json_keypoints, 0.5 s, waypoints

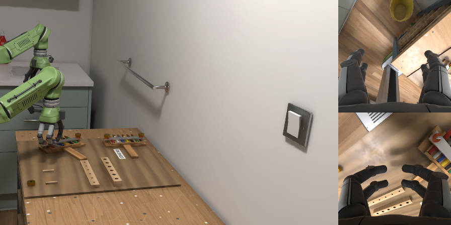R 419 -48 89, 1 1 -100, 49 87 1, 28, tips 18 -22 131, 18 22 131, -18 22 131, -18 -22 130. L 422 441 190, 0 0 -100, 68 -73 0, 126, tips 18 74 147, 18 -74 147, -18 -74 147, -18 74 147. Base. Camera 223 -1660 701, 37 89 -27, 93 -36 9
{"right": {"points": [417.8, -48.9, 208.6, 407.3, -68.5, 88.3, 430.9, -26.7, 89.0], "thumb": [18.1, -21.8, 131.0], "index": [18.4, 22.2, 130.7], "middle": [-18.4, 21.9, 130.8], "ring": [-18.4, -22.2, 130.4]}, "left": {"points": [422.2, 441.2, 310.4, 472.0, 387.5, 190.5, 372.2, 494.2, 190.3], "thumb": [18.4, 74.0, 146.6], "index": [18.4, -74.1, 146.5], "middle": [-18.4, -74.1, 146.5], "ring": [-18.4, 74.1, 146.5]}, "base": [0.0, 0.0, 0.000]}

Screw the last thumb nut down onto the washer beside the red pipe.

{"right": {"points": [332.7, -164.8, 197.6, 332.6, -187.8, 77.4, 332.7, -140.0, 77.8], "thumb": [18.1, -21.9, 131.0], "index": [18.4, 22.3, 130.6], "middle": [-18.4, 22.0, 130.7], "ring": [-18.4, -22.3, 130.3]}, "left": {"points": [422.0, 440.9, 310.5, 471.9, 387.4, 190.6, 372.1, 494.1, 190.5]}, "base": [0.0, -0.9, 0.000]}
